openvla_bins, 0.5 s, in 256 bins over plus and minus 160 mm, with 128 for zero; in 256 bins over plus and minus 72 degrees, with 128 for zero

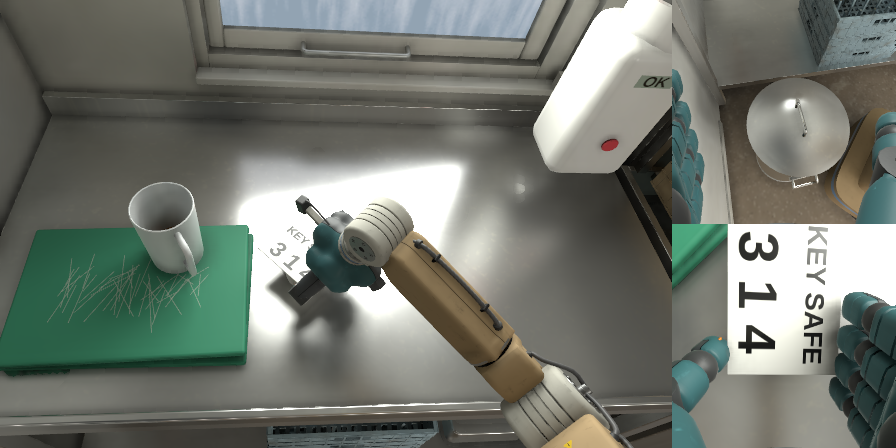R -26 84 874, -31 28 91, 66 -63 42, 93, tips 0 -61 180, 43 57 184, 14 57 184, -14 58 184, -43 57 184. L -450 684 522, 13 -23 96, 99 12 -10, 156, tips 0 97 180, 43 -93 183, 14 -93 183, -14 -93 183, -43 -93 183. Camera 851, 8 -58 -81

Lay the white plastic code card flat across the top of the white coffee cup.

128 130 130 128 129 129 127 128 128 128 128 128 128 128 128 128 128 128 128 128 128 128 128 128 128 128 128 128 255 128 128 128 128 128 128 128 128 128 128 128 128 128 128 128
